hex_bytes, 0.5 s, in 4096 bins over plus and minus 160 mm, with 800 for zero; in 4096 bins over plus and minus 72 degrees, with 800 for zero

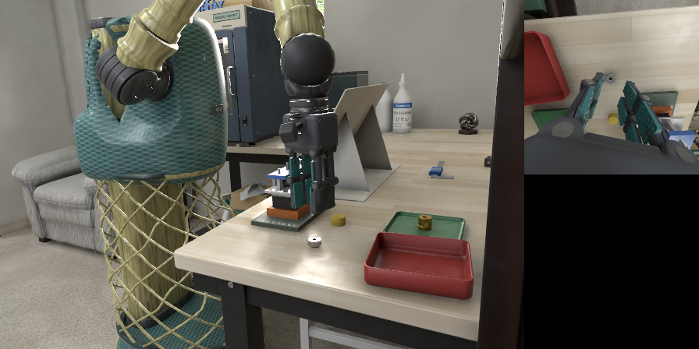R 76 204 661, 1 100 0, -63 1 78, 34. Camera 1054, -1 23 97, 100 6 0

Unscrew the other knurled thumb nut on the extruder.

7AC8915CA80C806D5AB12
